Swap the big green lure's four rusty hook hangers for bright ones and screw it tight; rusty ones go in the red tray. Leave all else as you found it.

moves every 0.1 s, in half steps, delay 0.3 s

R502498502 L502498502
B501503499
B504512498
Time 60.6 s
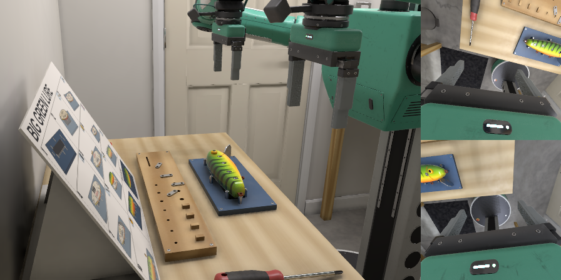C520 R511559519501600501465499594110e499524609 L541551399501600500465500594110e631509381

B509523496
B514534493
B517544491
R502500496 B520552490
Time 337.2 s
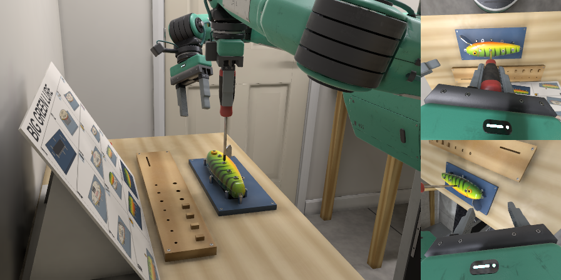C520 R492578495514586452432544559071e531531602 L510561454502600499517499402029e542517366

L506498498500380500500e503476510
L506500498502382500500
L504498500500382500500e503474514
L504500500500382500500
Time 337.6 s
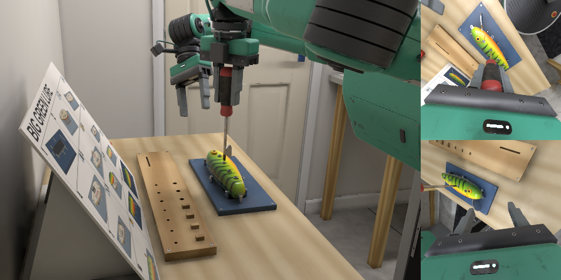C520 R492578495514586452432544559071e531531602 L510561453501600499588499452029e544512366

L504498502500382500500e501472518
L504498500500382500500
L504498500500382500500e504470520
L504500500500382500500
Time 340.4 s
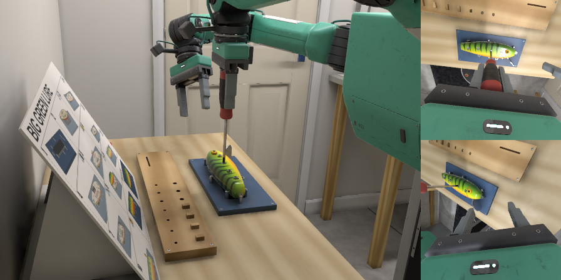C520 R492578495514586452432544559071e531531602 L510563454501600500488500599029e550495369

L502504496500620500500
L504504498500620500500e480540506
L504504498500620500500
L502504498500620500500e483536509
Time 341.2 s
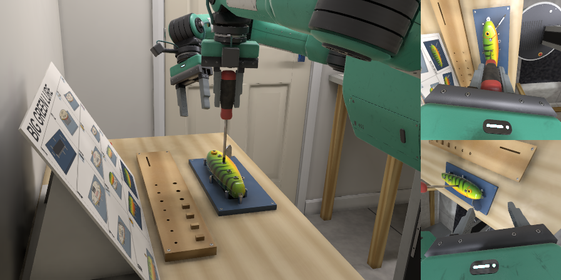C520 R492578495514586452432544559071e531531602 L510563454500600500600500490029e545509366

L504504498498620500500e485528515
L504504500498620500500
L504504498498620500500
L502504498500620498500e487526515
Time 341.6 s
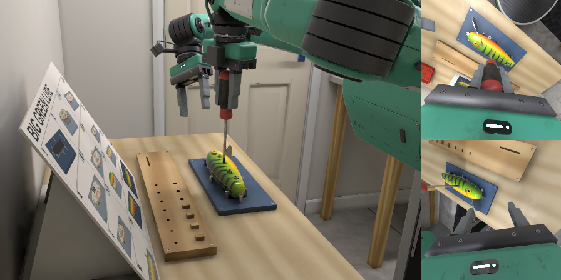C520 R492578495514586452432544559071e531531602 L510563454501600500564500423029e543516366

L502502498500612498500
L504496498498570500500
L504488498498518500500
L502488498500456500500
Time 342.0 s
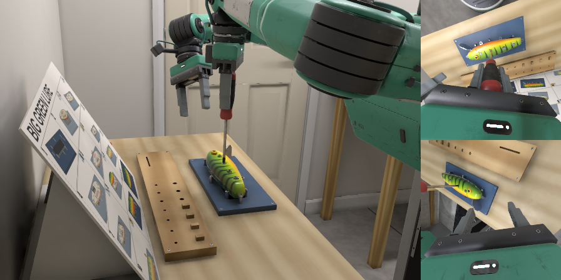C520 R492578495514586452432544559071e531531602 L510563454500600500480500402029e542520366

L502494498500406500500e497482514
L504498496500384500500
L504498496500382500500e501482508
L504500498500382500500
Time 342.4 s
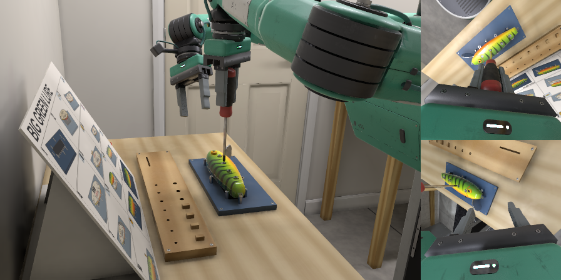C520 R492578495514586452432544559071e531531602 L510562454501600500454500411029e542520367

L504500498500382500500e501478512
L506500498500382500500
L506498498500382500500
L506498500500382500500e501476514
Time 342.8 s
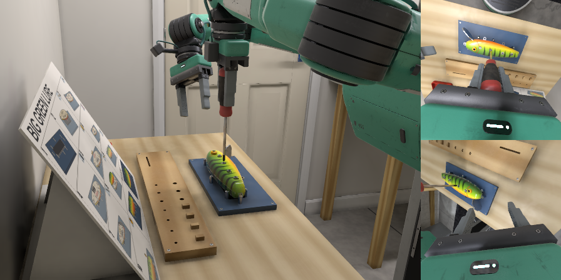C520 R492578495514586452432544559071e531531602 L510561454501600500539499408029e543516366

L504498500500382500500
L504498500500382500500e501474516
L506500498500380500500
L504500498500380500500e503472518
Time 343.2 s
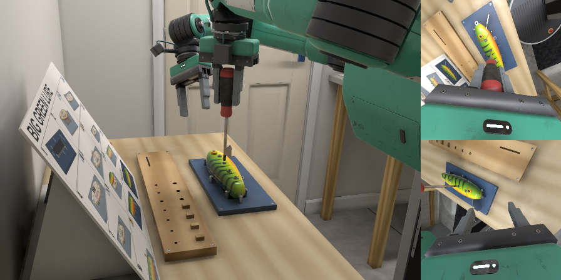C520 R492578495514586452432544559071e531531602 L510562453501600500596499472029e545510366

L504500500500382500500
L504498502500382500500e504470522
L504498502500382500500
L502498500500382500500e504468524
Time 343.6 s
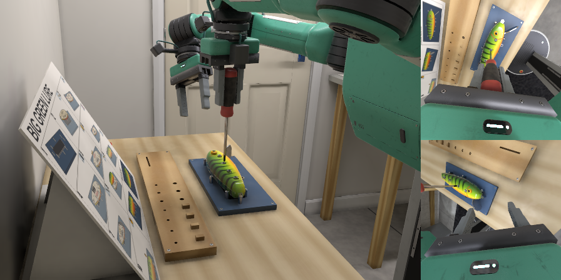C520 R492578495514586452432544559071e531531602 L510562453501600500582499558029e547503366

L502500500500382500500
L502498500500382502500e506468528
L502500500500382502500
L502498500500382500500e509466531
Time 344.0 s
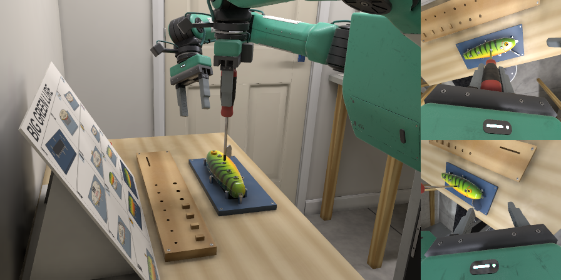C520 R492578495514586452432544559071e531531602 L510562454501600500507500600029e550495369

L502498500500390500500
L504498498500430502500
L504500498
L504500498500496500500
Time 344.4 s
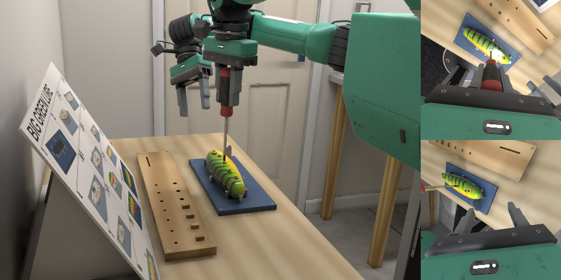C520 R492578495514586452432544559071e531531602 L510562454501600499427501568029e554486373

hold
hold
hold
hold
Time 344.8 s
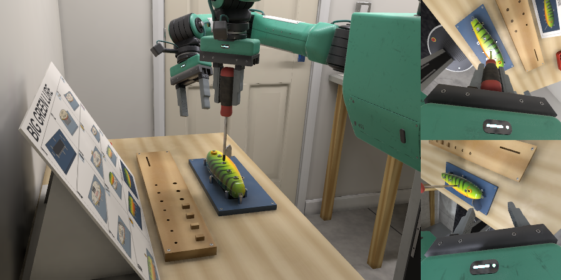C520 R492578495514586452432544559071e531531602 L510561454501600499409501542029e555483374

L502504498
L502508496
L502510498
L504508498502508500500
L504506498500548500500e480524504
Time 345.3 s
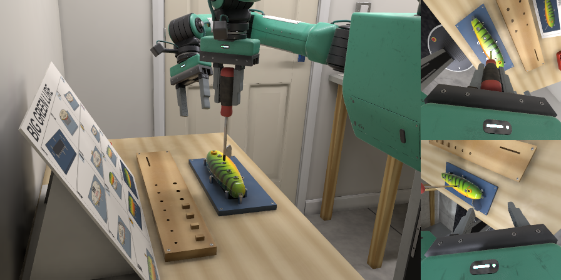C520 R492578495514586452432544559071e531531602 L510562454501600499409501542029e555483374

L504504498500594500500
L502504496500616500500e469552492
L502504496502618500500
L502504496500620500500e474550496
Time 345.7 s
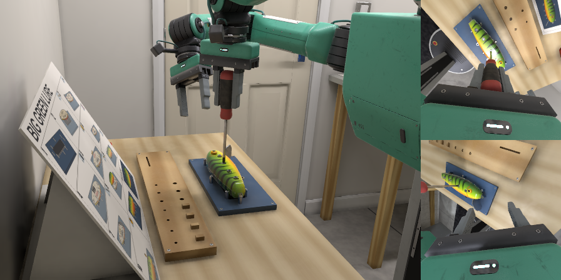C520 R492578495514586452432544559071e531531602 L510563454500600500416501555029e554485373

L504504498500620500500
L504504498500620500500e476546500
L504504498500620500500
L502504496500620500500e478544502
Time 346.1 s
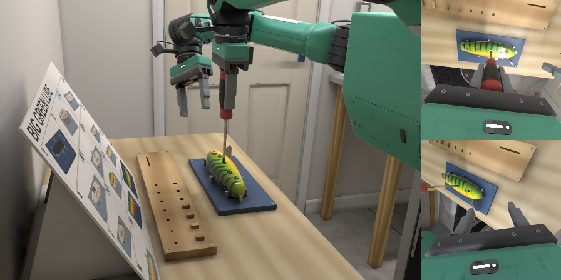C520 R492578495514586452432544559071e531531602 L510563454501600500489500599029e550494369

L502504496500620500500
L502504498500620500500e480542504
L502504498500620500500
L502504498500620500500e481538510
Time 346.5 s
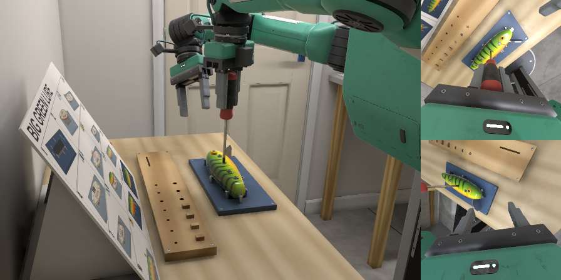C520 R492578495514586452432544559071e531531602 L510563454500600499562500579029e547502367

L502504498500620500500
L502504498500620500500e483534513
L502504498500618500500
L504504498500618500500e485532513
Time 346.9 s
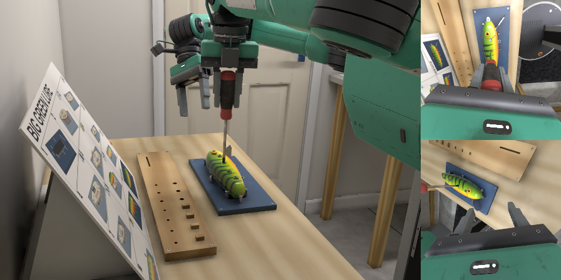C520 R492578495514586452432544559071e531531602 L510563454501600500599499490029e545509366

L504504498500620500500
L504504498500620500500e485528515
L502504498500620500500
L502504498498620500500
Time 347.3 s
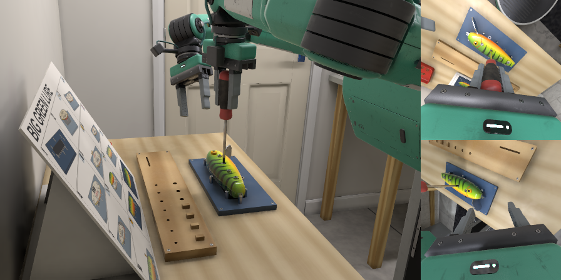C520 R492578495514586452432544559071e531531602 L510563454501600500564499423029e543515366

L502502498498612500500e487522517
L502496498500570500500
L502488498500518500500
L502488498500456500500
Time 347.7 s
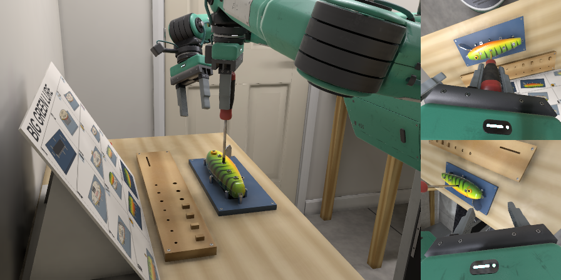C520 R492578495514586452432544559071e531531602 L510563454501600500469500405029e542520366

L504494498500406500500e499482512
L504500498500386500500
L504498498500382500500
L504500496500382500500e501478510
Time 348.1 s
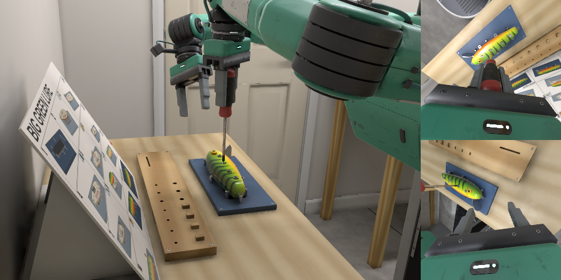C520 R492578495514586452432544559071e531531602 L509562454501600500454500411029e542520367

L504500496500382500500
L506498498500382500500
L506498500500380500500e499478516
L504498498500382500500
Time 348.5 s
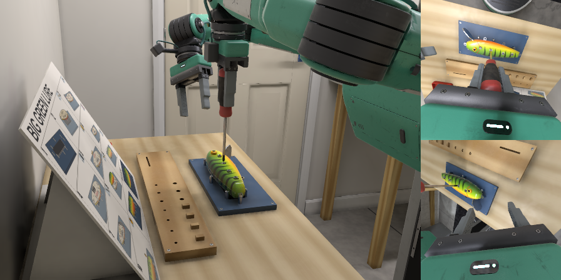C520 R492578495514586452432544559071e531531602 L509562454501600500539499408029e543515366

L504498498500382500500e501474516
L506500500500382500500
L506500500500382500500e502472520
L504500500500382500500
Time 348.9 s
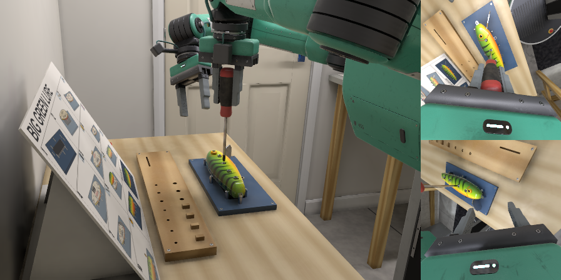C520 R492578495514586452432544559071e531531602 L510562453501600500596499473029e545509366

L504498500500382500500e504472520
L504498500500382500500
L504498500500382500500e504470522
L502500500502380500500
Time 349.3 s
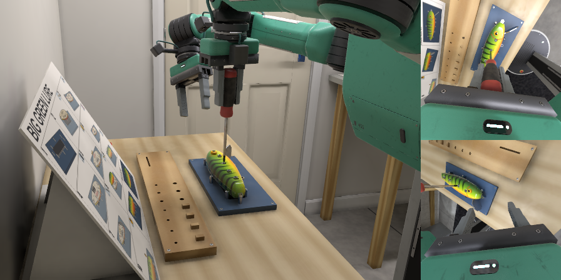C520 R492578495514586452432544559071e531531602 L510562454501600500582500557029e547502367

L502500500500380502500e506466526
L504500500500382500500
L502498500500382500500e509464533
L502498500500382500500
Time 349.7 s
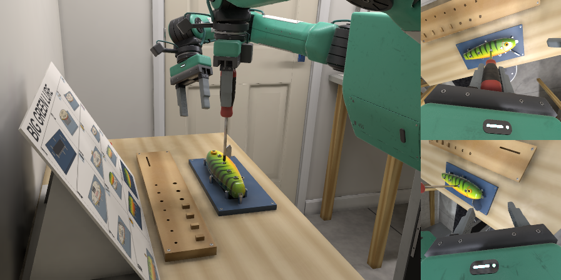C520 R492578495514586452432544559071e531531602 L510562454501600500518500598029e550494369

L502498500500390502500
L502498498500430502500
hold
hold
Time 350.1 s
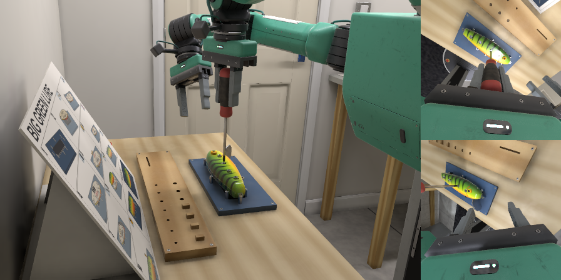C520 R492578495514586452432544559071e531531602 L510562454501600500427501568029e554485373

L504500500500500500500
L504500500
hold
L502504498
